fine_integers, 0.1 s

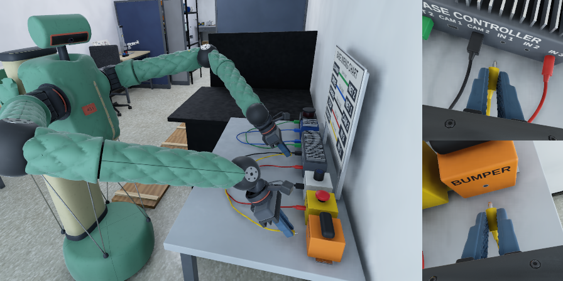R 1027 -403 42, 60 -2 -80, -4 -100 0, 13. L 1022 12 48, 61 5 -79, 7 -100 -1, 12. Base. Camera 978 -941 586, -25 85 -46, 97 26 -4
102720,-40343,4206,29668,-599,9986,1269,102239,1223,4805,-29425,-995,-10051,1232,0,0,0

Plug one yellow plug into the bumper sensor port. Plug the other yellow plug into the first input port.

103503,-40236,3807,29750,-178,10019,0,103531,973,4046,-29676,-66,-10203,0,6,-1,1
